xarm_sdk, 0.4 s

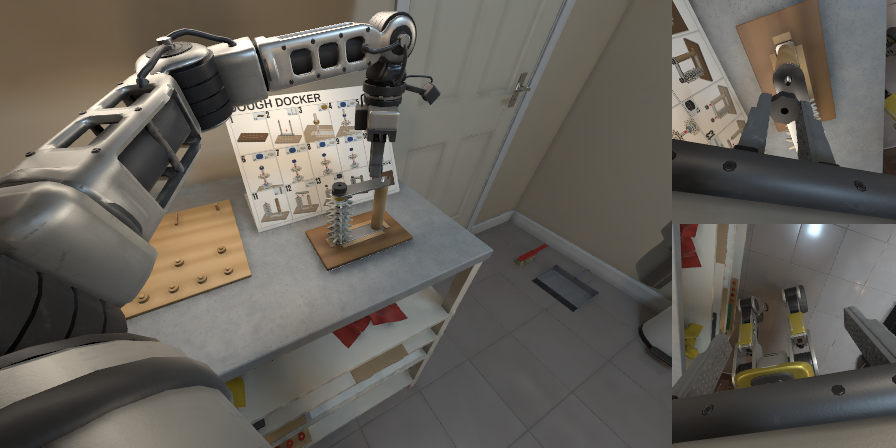R 319 -121 288, 0 0 -100, 0 -100 0, 110. L 534 251 176, 0 0 -100, -86 -52 0, 25. Base. Head 35 40. Camera 110 49 414, 63 44 -64, 57 -82 0
right.set_servo_cartesian([318.9, -121.3, 288.4, 180.0, 0.0, 0.0])
right.set_gripper_position(850)
left.set_servo_cartesian([533.8, 251.1, 175.9, 180.0, 0.2, -58.9])
left.set_gripper_position(193)
base.move(0.0, 0.0, 0.0)
head.move(35.1, 39.9)

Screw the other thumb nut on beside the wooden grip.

left.set_servo_cartesian([541.1, 239.2, 173.1, 180.0, 0.1, -58.9])
left.set_gripper_position(116)
